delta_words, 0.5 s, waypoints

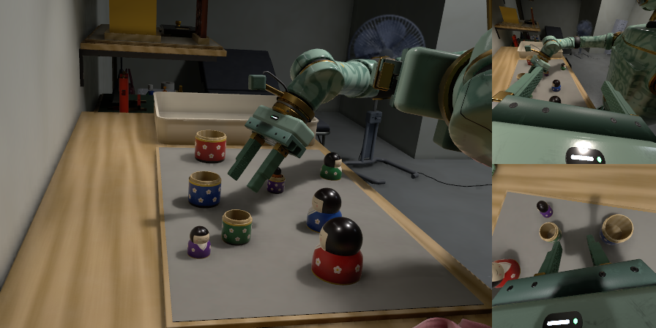R 20 282 756, -52 78 -35, -57 -1 82, 47. L 192 68 463, 16 13 98, 98 9 -17, 110. Camera 367, 2 32 95, 100 -7 0

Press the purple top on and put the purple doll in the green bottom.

R left 52 down 3 near 111 tipaway 1 ccw 1 tipright 2 open 5 L right 0
